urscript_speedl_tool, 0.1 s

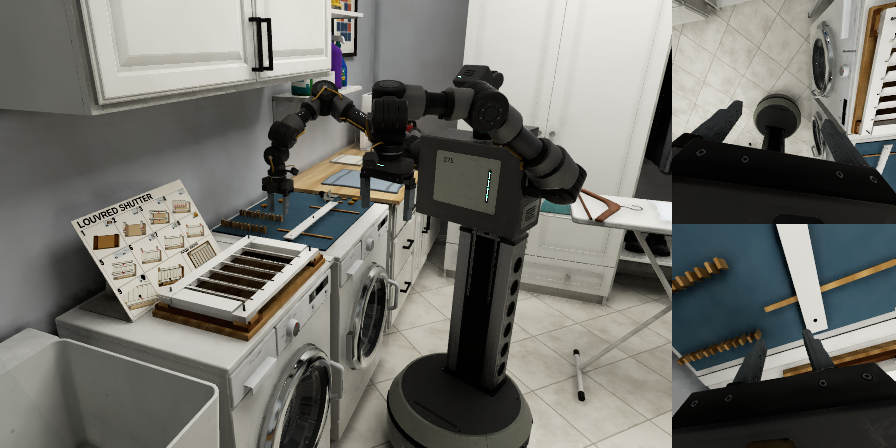R -212 585 1627, -1 100 0, 87 1 -49, 51. L 114 357 1004, 0 100 0, -72 0 69, 110. Base. Camera 692, 0 37 93, 100 0 0

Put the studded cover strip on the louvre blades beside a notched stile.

speedl(in_tool([0.148, 0.116, 0.023, -0.02, -0.01, -0.23]), a=5) # right
rq_move(137) # right
speedl(in_tool([0.000, 0.000, 0.000, 0.00, 0.00, 0.00]), a=5) # left
rq_move(0) # left
set_base([0.000, 0.000, 0.00])
